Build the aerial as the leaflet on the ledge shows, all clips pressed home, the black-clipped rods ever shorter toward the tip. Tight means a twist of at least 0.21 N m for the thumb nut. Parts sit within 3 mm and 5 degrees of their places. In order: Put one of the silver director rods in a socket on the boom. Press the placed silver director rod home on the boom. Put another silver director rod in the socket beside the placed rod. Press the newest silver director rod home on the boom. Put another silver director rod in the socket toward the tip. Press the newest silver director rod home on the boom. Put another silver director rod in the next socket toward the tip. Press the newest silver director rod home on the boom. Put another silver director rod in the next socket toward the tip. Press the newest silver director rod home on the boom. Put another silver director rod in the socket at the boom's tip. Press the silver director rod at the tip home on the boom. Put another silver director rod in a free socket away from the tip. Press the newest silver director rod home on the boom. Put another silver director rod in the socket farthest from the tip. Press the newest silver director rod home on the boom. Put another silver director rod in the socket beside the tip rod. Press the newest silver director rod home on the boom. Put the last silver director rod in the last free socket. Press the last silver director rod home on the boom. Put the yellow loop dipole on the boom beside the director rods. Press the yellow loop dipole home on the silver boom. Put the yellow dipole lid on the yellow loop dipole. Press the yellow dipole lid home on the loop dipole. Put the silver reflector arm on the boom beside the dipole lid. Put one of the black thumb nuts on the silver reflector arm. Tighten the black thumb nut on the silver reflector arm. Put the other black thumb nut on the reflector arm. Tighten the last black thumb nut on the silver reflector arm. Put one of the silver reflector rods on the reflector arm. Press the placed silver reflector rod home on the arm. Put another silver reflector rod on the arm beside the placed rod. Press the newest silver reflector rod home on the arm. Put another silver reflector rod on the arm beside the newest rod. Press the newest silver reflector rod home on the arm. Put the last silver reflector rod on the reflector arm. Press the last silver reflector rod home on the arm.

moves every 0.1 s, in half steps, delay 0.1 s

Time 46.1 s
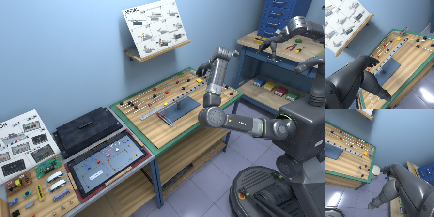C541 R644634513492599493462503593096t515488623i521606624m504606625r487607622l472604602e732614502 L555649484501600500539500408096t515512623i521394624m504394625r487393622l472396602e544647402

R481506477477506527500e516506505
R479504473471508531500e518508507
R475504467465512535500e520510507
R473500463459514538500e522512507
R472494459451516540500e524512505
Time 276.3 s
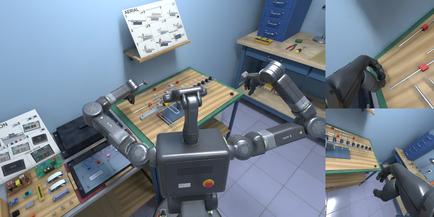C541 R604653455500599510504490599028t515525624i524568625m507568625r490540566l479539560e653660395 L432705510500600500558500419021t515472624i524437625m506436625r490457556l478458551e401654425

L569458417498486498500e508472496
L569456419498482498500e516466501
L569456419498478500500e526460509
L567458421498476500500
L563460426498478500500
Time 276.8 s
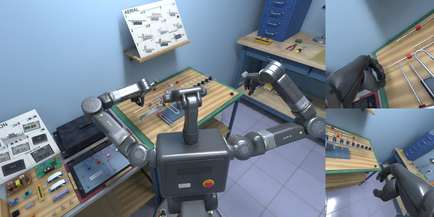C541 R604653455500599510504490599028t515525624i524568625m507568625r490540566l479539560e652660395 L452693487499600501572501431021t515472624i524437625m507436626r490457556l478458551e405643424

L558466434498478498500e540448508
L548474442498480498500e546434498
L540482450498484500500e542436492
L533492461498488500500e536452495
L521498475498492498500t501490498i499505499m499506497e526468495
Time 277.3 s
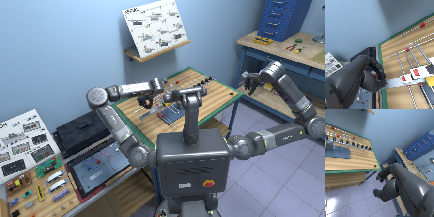C541 R605653455500599510504490599028t515525624i524568625m507568625r490540566l479539560e652660395 L463688474499600500582501442021t515472624i524437625m507436626r490457556l478458551e413632424

L509504486498494498500t501491498i499504499e516480495
L502506492m499505498
hold
L498500498
hold
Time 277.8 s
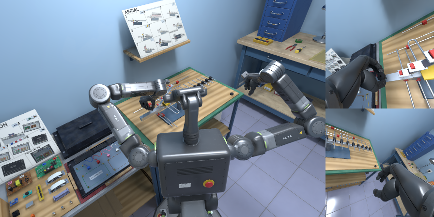C541 R604653455500599510504490599028t515525624i524568625m507568625r490540566l479539560e652660395 L466689472500600499584500445021t515473624i524437625m506437625r490457556l478458551e417627424

hold
L498506498
L498512498500502500500
L498514498
L498510498
L498508498
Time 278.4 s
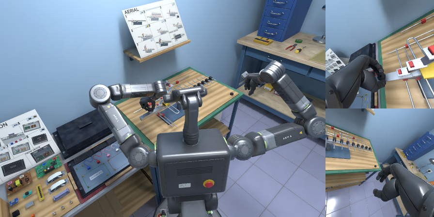C541 R605653455500599510504490599028t515525624i524568625m507568625r490540566l479539560e652660395 L466691472500600499583500444021t515473624i524437625m506437625r490457556l478458551e417628424

L498508498
L498508498
L498508498
L498506498
L498506498
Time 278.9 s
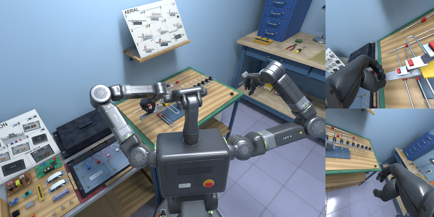C541 R605653455500599510504490599028t515525624i524568625m507568625r490540566l479539560e652660395 L466694472500600499583500444021t515473624i524437625m506436625r490457556l478458551e417629425

Lt499491498
hold
Lt500489498i499505499m500505498
Lt500488497m500506498
L498502498500506500500t500485496i499507498m500507497
L498502498500542500500t501482495i499508498m500509497
L498502498500582500500e434524456
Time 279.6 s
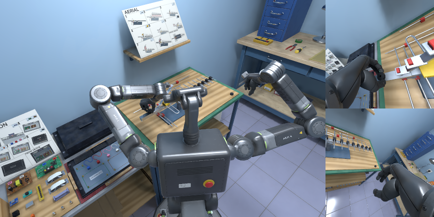C541 R605653455500599510504490599028t515525624i524568625m507568625r490540566l479539560e652660395 L466694472500600499581500441020t515472624i523438625m506437625r490457556l478458551e416629425

L498502496500602498500
L498502496500606498500
L498502496500606500500e422562439
L500502496500606500500
L500502496500602500500
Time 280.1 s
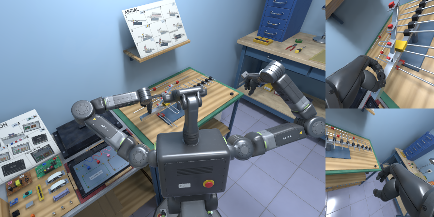C541 R604653455500599510504490599028t515525624i524568625m507568625r490540566l479539560e652660395 L466694472499600499503499400020t515472624i524437626m506437625r490457556l478458551e398640412

L498502498500596498500
L498502498500594498500e475538477
L498500498500594498500e484544497
L498500498500594498500e495554522
L498502498500596498500
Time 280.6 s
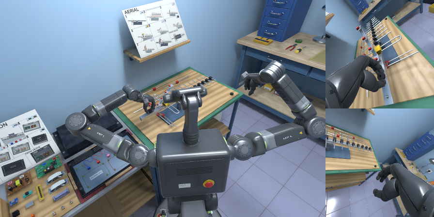C541 R604653455500599510504490599028t515525624i524568625m507568625r490540566l479539560e652660395 L466694471499600499426499433020t515472624i524437626m506436625r490457556l478458551e389653405

L498502498500600500500
L498502498500604500500t499483495i499509497m500509496
L498500498500592500500t500490497i499505498m500506497
L498500498500558498500t500498500i500501500m500501500
L498500498500518500500t500501500i500499500m500499500
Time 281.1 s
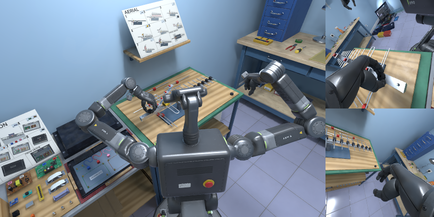C541 R604653455500599510504490599028t515525624i524568625m507568625r490540566l479539560e653660395 L466694471500600500400500510021t515473624i524437625m506436625r490457556l478458551e394660418

L498498498500478500500t500501500i500498500m500498500e491490484
L498496498500454500500t500501500i500498500m500498500
L498494498500444500500t500502500i500497500m500497500
L498494498500436500500t500504500i500494500m500495500r500501502l500501501
L498496498500422500500t500502500m500496500r500501504l500501503
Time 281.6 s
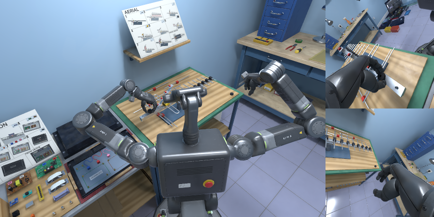C541 R604653455500599510504490599028t515525624i524568625m507568625r490540566l479539560e652660395 L466694471500600500402500481027t515475625i524434626m506433625r490457556l478458551e392659414

L500496498500410500500r500503505l500501503e482482457
L500498498500406500500r500501506l501501505
L500496498502406500500t500497500i500501500m500501500l501502505
L500498498502406500500t500493500i500506500m500506500r500500504l501501505
L500498500500404500500m500505500e521460519
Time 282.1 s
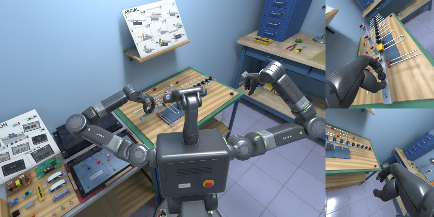C541 R604653455500599510504490599028t515525624i524568625m507568625r490540566l479539560e652660395 L465693471499600500446500416030t515475625i524430626m506430625r490460564l479461558e389655406

L500498502500414500500t500494500i500506500m500505500
L500496500502446500500t500498499i500502499m500502499
L500498500500490500500t502491497i499504498m500503498r500500499l500500499
L500498500498544500500t503484495i498506498m500506498r500500497l500500497
L498498498500582498500t503482494i498508498m499507497l501500497e475534469
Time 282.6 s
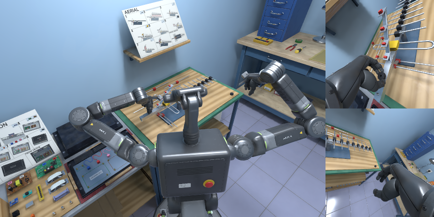C541 R605653455500599510504490599028t515525624i524568625m507568625r490540566l479539560e653660395 L466693471499600500486499401021t515471624i524435625m506435625r490460565l479461559e393649410

L498498498500594498500r500500497
L500498500500594498500t501483495r500500497l501499497
L500498500500596500500i499509498e497544520
L500498500502598500500m501506498r500500497l500500498
L500498498500604500500r500499497l500500498
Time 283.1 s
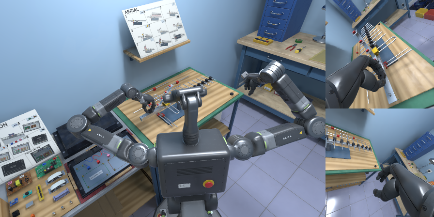C541 R604653455500599510504490599028t515525624i524568625m507568625r490540566l479539560e653660395 L465694471499600500417499445020t516470624i523435625m505436624r490460560l479460555e389658407

R500496498 L502498498500610500500
L502498498500594498500t500491498i499505499m500504499r500500499
L502498496500556498500t500499500i500501500m499501500r500501501l500500501
L500498496500502500500t500501500i500499500m499499500
L500498496500442502500i500498500m500498500r500500501
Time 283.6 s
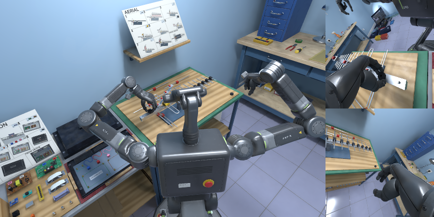C541 R604653456500599510504490599028t515525624i524568625m507568625r490540566l479539560e652660396 L466693472501600500401501513022t516472625i524435626m506436625r491460559l479460553e395663420

L498498496500404502500t500501500i500497500m500497500r500500501
L498498496502396500500t501501500i500497500m500497500e468482437
L500498498502398500500t501503500i500497500m500497500
L502498500502402500500
L502498500500404500500t500502500i500498500r500500502l500500502
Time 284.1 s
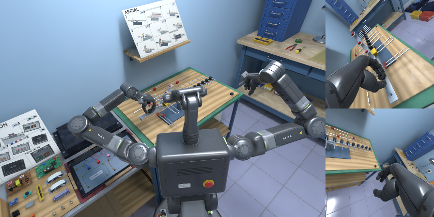C541 R604653455500599510504490599028t515525624i524568625m507568625r490540566l479539560e652660395 L465693471499600500423500436029t516475625i524431626m506431625r491460560l479460554e389660408

L500498500500402500500t499501500r499499504l500500503
L500498500500400500500l500500503
L500498500500398500500m501499501r500499503e538452545
L500498500500390500500r500500502l500500502
L498498500500386500500m500499500r500500502
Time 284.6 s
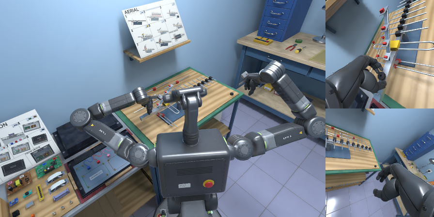C541 R604653455500599510504490599028t515525624i524568625m507568625r490540566l479539560e652660395 L465693471500600499503499400032t515476625i524429626m506430626r490459564l478460558e393652412

L500498500500386500500e583444573
L500498498500384502500e594422558
L500498498498384502500l501501501e610400538
L498498498498384502500t500494500i500506500m500505500e617394518
L498498498500384502500m500510500e609418512
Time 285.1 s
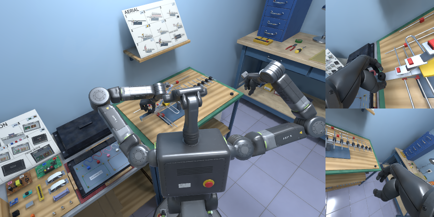C541 R604653455500599510504490599028t515525624i524568625m507568625r490540566l479539560e652660395 L466694472500600500587499451032t515476625i524430626m506430625r490459566l479461559e414634427

L498496498502402502500t500494500i500506500m500505500e586448509
L498498498500442500500t500500499i500506500m500502500
L496498498500498498500t501493498i499504499m500503498l500500499
L496498498500558498500t502488497i499505498m500506498r500500497l500500497e469496479
L498498496500600500500t502486497m500505498l501500497e439508468
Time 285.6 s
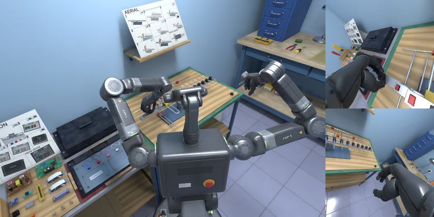C541 R604653456500599510504490599028t515525624i524568625m507568625r490540566l479539560e652660396 L465694472500600500600500497021t515473624i524437626m506436625r490459566l479461559e430622429

L500498496500614500500t501485496i499505498r500500497
L498498498500616500500t500485496i499507498m500506498r500500497l501499497
L498498500500616500500t499484495m500507497e402542444
L498498500500616500500t499483495i499509498m500508497r500500497l500500498
L498498498500616498500r500500497l500500498e403568436
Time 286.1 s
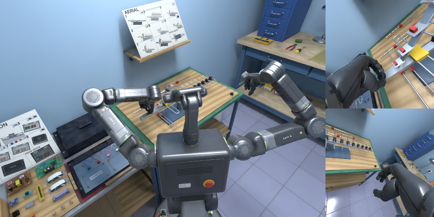C541 R604653455500599510504490599028t515525624i524568625m507568625r490540566l479539560e652660395 L466694471499600499550500413020t516471624i524436625m506436625r490460561l479460555e410628418

L498498498502612498500l500500498
L498498498502606498500i498508497r500499498l500499498
L500498498500598498500
L500498500500594498500e471546477
L500498500500590498500r499499499l500499499
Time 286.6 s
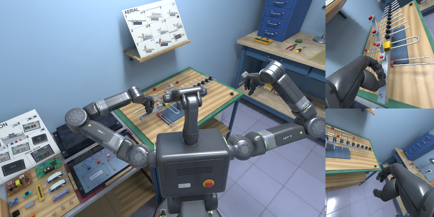C541 R604653455500599510504490599028t515525624i524568625m507568625r490540566l479539560e653660395 L466694471499600499457499409019t515470624i524436625m506436625r490459558l479460552e391646405

L500496498500592500500t500485495i499507498m500507497e491550516
L500496498500594500500t500486496m500506497r500499499l500499499e498568540
L498498500500600498500t500488497i499506499m500506498r500499499
L498498498500608498500
L500496498502604500500t500487496i499507498m500507498
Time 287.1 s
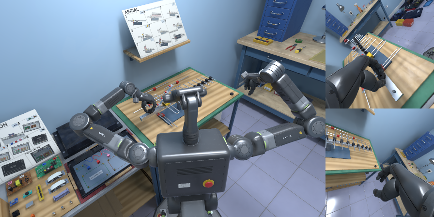C541 R604653455500599510504490599028t515525624i524568625m507568625r490540566l479539560e652660395 L465694471500600499404500473020t515470624i524436626m506436625r490458556l478458551e390659410

L502498498502566500500t500489497
Li499506498m500506498
Lt500485496i499506498m500506497
L498496498500500500500t500487497i499505499m500505498
hold
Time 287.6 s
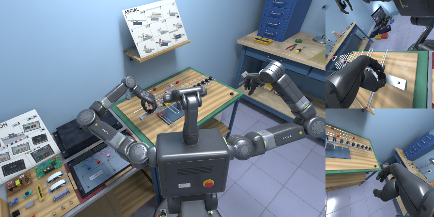C541 R604653455500599510504490599028t515525624i524568625m507568625r490540566l479539560e652660395 L466694471500600500401500512020t515471625i524437625m506436625r490458556l478458551e395661419

L500498498
Li499506498
Lt500488497
L500498498500502500500t500494498i500502499m500503499
L500498498500506500500t500501500i500499500m500499500
L500498498500478500500
L500498498500430502500t500501500i500498500m500498500
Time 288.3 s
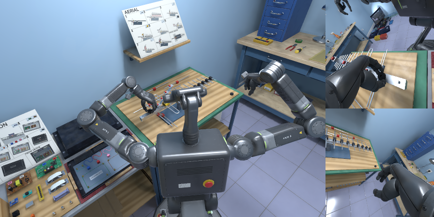C541 R604653455500599510504490599028t515525624i524568625m507568625r490540566l479539560e652660395 L466694472500600500401500513022t515473625i524435626m506435625r490458556l478458551e395661420

L498498496500400500500t500501500i500497500m500497500
Re500500502 L498496496502396500500t500503500i500497500m500496500e472478437
L500496498502400500500t500504500i500495500m500496500r500502503l500501501
L500496500502402500500i500497500r500502506l500502505
L500500498500404498500t500501500r500502506l500501504e504468488
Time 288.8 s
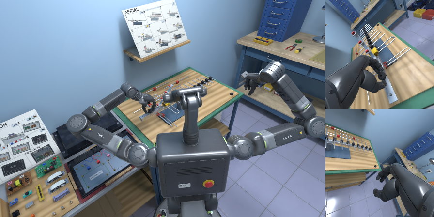C541 R604653455500599510504490599028t515525624i524568625m507568625r490540566l479539560e652660396 L465694471499600500432499427032t515477625i524430626m506430625r490459559l478460553e389656406

L500498500500404498500r500500503l500500504
L500498500500404500500r500500502l501501504
L500498500500398500500r500500502l501501504
L500498500500392500500r500500502e560440560
L500498500500386500500r500500502e579428565
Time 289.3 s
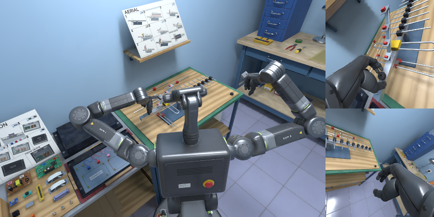C541 R604653455500599510504490599028t515525624i524568625m507568625r490540566l479539560e652660396 L465694471500600499505499400032t515477625i524430626m506430625r490460564l479461559e393648410

L500498500500384502500r500500502e591428567
L500498498500384502500e597440564
L500498498500384502500e602436550
L500500498498386500500t500493500i499506500m500505500e605434532
L498498498500384500500e599444522
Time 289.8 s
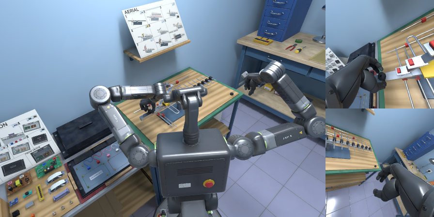C541 R604653455500599510504490599028t515525624i524568625m507568625r490540566l479539560e652660396 L465694471500600500589500454032t515477625i524430626m506430625r490460566l479461559e416631426

L498496498500406500500t500494500i500506500m500505500
L498496498500448500500t501499500i500506500m500505500
L496500498500506500500t501497499i500502499m500501499
L498500498500564500500t502490497i499504498m500503498r500500499l500500499e469496479
L500498498500602500500t502482495i499506498m500504498r500500497l500500497
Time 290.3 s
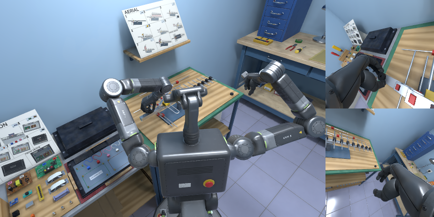C541 R604653456500599510504490599028t515525624i524568625m507568625r490540566l479539560e652660396 L465694472500600500600500495022t515473625i524436626m506436625r490460566l479461559e429624430

L498498498500614500500t501482495m500505498l501500497
L498498498500616498500t501482495i499508498m500506498r500500497
L498498498500614498500t501482494i498509497m500507497r500500497l501499498
L498498500500614500500l501500498
L498498500500614500500r500500497l500500498e410568437
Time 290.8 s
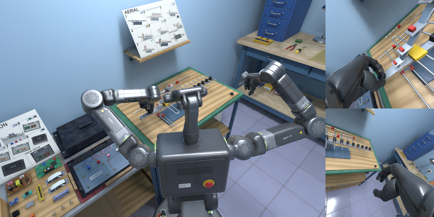C541 R604653455500599510504490599028t515525624i524568625m507568625r490540566l479539560e652660396 L466694471500600499548499412019t516470624i524436625m506436625r490460561l479460555e409630418

L498498498500612498500
L498498498502604498500t500482495r500499497l500500498
L498498500502598498500e459554462
L500498500500594498500
L500498500498592498500m500507498r500499498l500499499
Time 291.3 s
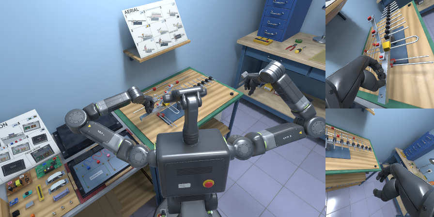C541 R604653455500599510504490599028t515525624i524568625m507568625r490540566l479539560e652660396 L465694471499600500456500410019t516470624i524436625m506436625r490459558l479461553e391647405

L500498500498594498500e493556522
Re500500500 L500498500500598498500t500484495i499508498m500506498r499499499l500499499e502566542
L498498498500602498500t500482494m500507497r499498499l500499499
L500498498500610500500
L502498498502598500500t500490497i499506498m500505498r500499500
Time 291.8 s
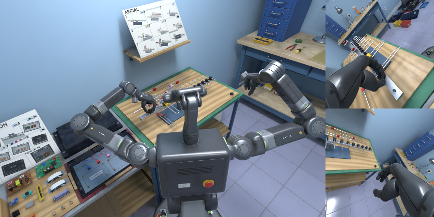C541 R604653455500599510504490599028t515525624i524568625m507568625r490540566l479539560e652660396 L465694471500600499403500477019t515470624i524436625m506435625r490457556l478459551e390660411

L502498498502562498500t500499500i500501500m500501500r500501500l500501500
L500498498500510500500t501501500i500499500m500499500l500501501
L500498498500448502500t500501500i500498500m500498500r500501500
L498498498500406502500t500501500i500497500m500497500
L498498496502394500500t500502500i500497500m500497500
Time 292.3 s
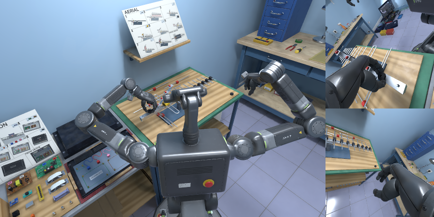C541 R604653455500599510504490599028t515525624i524568625m507568625r490540566l479539560e652660396 L466694472499600500401499488024t514473625i524434625m506434625r490458556l478460552e393662417

L500498498502398500500t501505500i500496500m500496500r500501502l501500502e478482453
L500498500500402500500t500504500m500497500r500501504l501502503
L502496500500404500500t500502500r500501507l501501505
L500498498500402500500l500500503e510466504
L500498498502400500500r500500504l500500502
